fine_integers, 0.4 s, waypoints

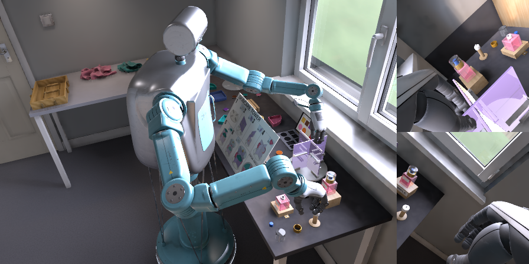R 519 -389 1062, 0 0 -100, 91 42 0, 21, tips 15 29 125, 21 65 126, 4 65 125. L 583 152 914, -6 -4 -100, -41 91 -1, 1, tips 15 -38 125, 21 -55 126, 4 -53 126. Base. Camera 411 -1078 1844, -23 78 -58, 97 23 -8
51932,-38936,106196,16853,26512,-39,2125,1538,2874,12459,2130,6497,12562,374,6501,12506,58348,15209,91352,6411,-30086,348,125,1512,-3784,12541,2072,-5511,12576,421,-5307,12578,0,0,0

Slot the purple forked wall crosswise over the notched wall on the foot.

51947,-38934,106194,16854,26513,-41,2139,1555,2882,12461,2128,6503,12560,376,6508,12503,58355,15229,91293,6412,-30081,343,1411,1526,-2892,12531,2074,-6463,12568,420,-6263,12566,0,3,1
